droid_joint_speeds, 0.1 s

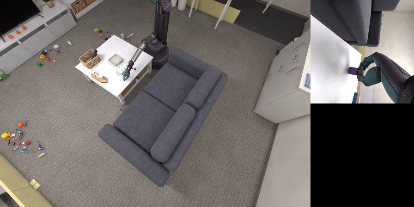R joints -22 67 -14 40 43 10 -92, 884 240 501, 73 -31 -60, 46 88 11, 14, tips 15 33 124, 24 60 125, 7 63 125, -10 43 56, -22 42 51. Torso joints 174. Base. Camera 1356 1285 2080, -30 -26 -92, -71 71 3

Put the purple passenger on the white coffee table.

[0.00, 0.00, 0.01, 0.00, 0.00, 0.00, 0.00, 1.00, -0.010, -0.050, 0.020, 0.012, 0.020, 0.009, 0.004, 0.038, 0.018, 0.000, 0.000, 0.000, 0.000, 0.000, 0.000, 0.000, 0.000, 0.000, 0.00]
